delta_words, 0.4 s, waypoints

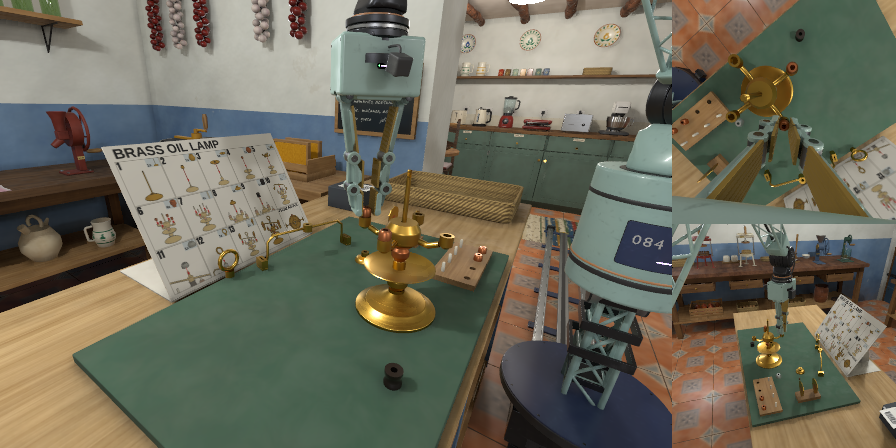R 56 155 530, 1 100 0, -98 1 -20, 18. Camera 355, 1 35 94, 100 -3 0

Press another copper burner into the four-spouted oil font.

R right 1 down 8 tipaway 0 close 8
